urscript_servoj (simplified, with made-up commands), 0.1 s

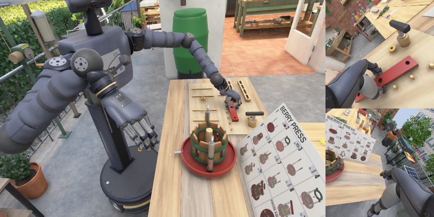R joints 74 57 -44 111 -115 97 -139, 538 -289 386, 0 0 -100, 100 0 0, 96, tips 15 -12 123, 21 106 124, 4 106 125, -13 107 122, -28 104 102. L joints 70 57 -102 82 39 -48 85, 593 426 25, -1 0 -100, -86 -51 0, 28, tips 15 -25 124, 24 -68 125, 7 -68 125, -10 -41 58, -21 -40 53. Torso joints 739. Base. Camera 842 -534 745, -51 62 -59, 81 58 -10
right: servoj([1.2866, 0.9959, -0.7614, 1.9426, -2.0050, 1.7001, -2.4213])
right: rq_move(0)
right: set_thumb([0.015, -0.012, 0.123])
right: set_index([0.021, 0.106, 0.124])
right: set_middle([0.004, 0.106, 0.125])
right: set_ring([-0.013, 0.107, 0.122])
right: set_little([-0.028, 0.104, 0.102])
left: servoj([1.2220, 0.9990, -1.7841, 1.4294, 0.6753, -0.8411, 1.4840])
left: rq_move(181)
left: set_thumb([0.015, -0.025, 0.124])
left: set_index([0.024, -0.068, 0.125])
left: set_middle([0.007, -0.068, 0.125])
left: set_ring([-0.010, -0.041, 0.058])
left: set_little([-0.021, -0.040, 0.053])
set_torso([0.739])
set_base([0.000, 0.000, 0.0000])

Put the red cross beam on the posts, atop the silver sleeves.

right: servoj([1.2845, 1.0009, -0.7589, 1.9459, -2.0022, 1.6982, -2.4215])
left: servoj([1.2682, 1.0267, -1.7611, 1.5037, 0.7019, -0.9125, 1.4580])
left: rq_move(220)
left: set_thumb([0.018, -0.056, 0.112])
left: set_index([0.022, -0.051, 0.120])
left: set_middle([0.006, -0.052, 0.118])
left: set_ring([-0.010, -0.042, 0.056])
left: set_little([-0.021, -0.041, 0.051])
set_base([0.000, 0.000, 0.0004])
